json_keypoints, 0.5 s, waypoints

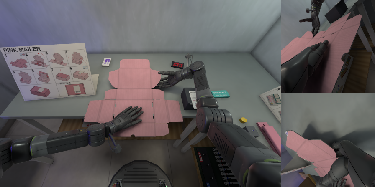R 603 -106 869, -10 99 4, 32 7 -95, 96, tips 15 -12 123, 21 99 126, 4 107 125, -13 106 122, -28 103 103. L 361 57 736, 24 -23 -94, -67 66 -34, 29, tips 55 -104 75, 27 -143 98, 4 -153 102, -18 -144 98, -40 -123 85. Base. Head 0 50. Camera 87 0 1378, 61 0 -79, 0 -100 0
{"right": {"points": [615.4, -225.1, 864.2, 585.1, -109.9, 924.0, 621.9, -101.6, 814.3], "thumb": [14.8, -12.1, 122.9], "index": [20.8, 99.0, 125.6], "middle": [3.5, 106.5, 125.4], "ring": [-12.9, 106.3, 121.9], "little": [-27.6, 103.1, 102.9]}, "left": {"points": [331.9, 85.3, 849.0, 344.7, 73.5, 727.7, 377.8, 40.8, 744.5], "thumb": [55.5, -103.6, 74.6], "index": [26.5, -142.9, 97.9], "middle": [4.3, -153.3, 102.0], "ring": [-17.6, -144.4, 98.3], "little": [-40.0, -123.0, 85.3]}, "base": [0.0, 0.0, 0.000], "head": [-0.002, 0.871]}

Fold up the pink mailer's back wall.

{"right": {"points": [615.4, -225.7, 864.4, 584.9, -110.6, 924.2, 622.0, -102.3, 814.6], "thumb": [14.7, -11.5, 123.3], "index": [21.5, 93.4, 126.7], "middle": [4.4, 105.8, 125.1], "ring": [-12.9, 106.7, 121.9], "little": [-27.9, 103.9, 102.2]}, "left": {"points": [332.3, 85.2, 842.5, 345.8, 71.9, 722.7, 369.3, 48.9, 732.9], "thumb": [55.3, -103.3, 75.2], "index": [27.6, -144.5, 93.2], "middle": [5.3, -142.5, 112.6], "ring": [-17.1, -141.2, 101.1], "little": [-40.1, -122.9, 85.3]}, "base": [-0.1, 0.0, 0.000], "head": [-0.005, 0.870]}
